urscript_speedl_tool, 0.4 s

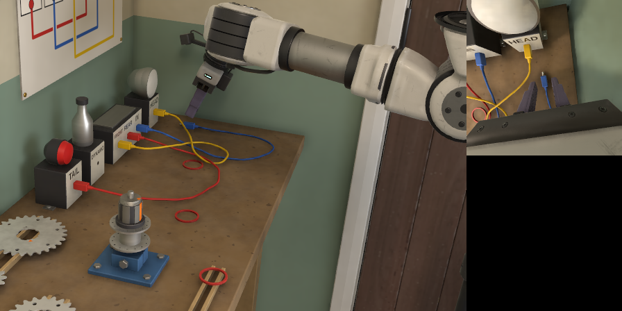R -49 538 1425, -37 93 7, 17 -1 99, 30. Base. Camera 586, 3 41 91, 100 -8 0

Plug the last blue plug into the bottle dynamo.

speedl(in_tool([-0.023, -0.003, 0.063, -0.01, 0.00, 0.03]), a=5)
rq_move(186)
set_base([0.000, 0.000, 0.000])
